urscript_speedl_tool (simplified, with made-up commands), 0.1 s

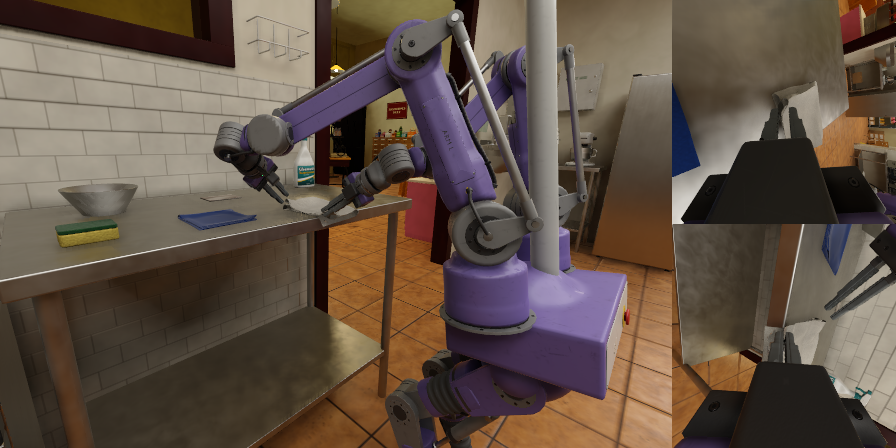R -21 181 842, -67 57 47, -46 -82 34, 2. L -152 152 897, 33 62 71, 54 -74 39, 14. Camera 1102, 0 25 97, 100 -2 0

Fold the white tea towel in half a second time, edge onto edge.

right: speedl(in_tool([0.000, 0.000, 0.000, 0.00, 0.00, 0.00]), a=5)
right: rq_move(251)
left: speedl(in_tool([-0.009, -0.006, -0.027, 0.00, 0.00, 0.00]), a=5)
left: rq_move(211)
